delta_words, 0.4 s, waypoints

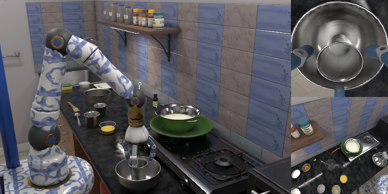R -41 602 1048, 0 100 0, 78 0 -63, 86, tips 0 -51 146, 44 26 147, -44 26 147. Camera 713, -1 31 95, 100 2 0

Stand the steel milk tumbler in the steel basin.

R up 75 tipaway 0 open 1t500500500i501501500m500500500
